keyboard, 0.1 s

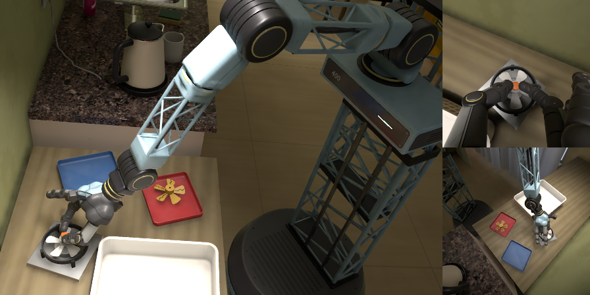R -241 1082 735, -61 76 -20, -40 -7 92, 10, tips 0 -18 176, 30 113 166, 0 15 178, -30 117 163. Camera 1974, 11 69 71, 99 -16 0

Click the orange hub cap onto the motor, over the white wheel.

> f2 x10 index 0 -2 2 ring 0 -2 1
